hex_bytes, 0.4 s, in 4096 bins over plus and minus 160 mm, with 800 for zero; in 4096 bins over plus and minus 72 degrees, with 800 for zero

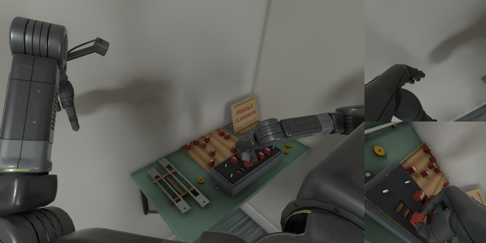R 255 610 644, 32 94 11, -62 12 78, 6, tips 15 31 124, 16 60 125, 6 45 63, -10 42 56, -22 42 51. L -280 291 464, 0 100 0, 61 0 -79, 96, tips 15 12 123, 21 -106 124, 4 -106 125, -13 -107 122, -28 -104 102. Base. Camera 704, 0 56 83, 100 0 0

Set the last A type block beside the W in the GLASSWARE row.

7FB8208657D17F8811FFF800800800800800800800800800800800800800800800800800800800800800000800800800800800800800800800800800800800800800800800800
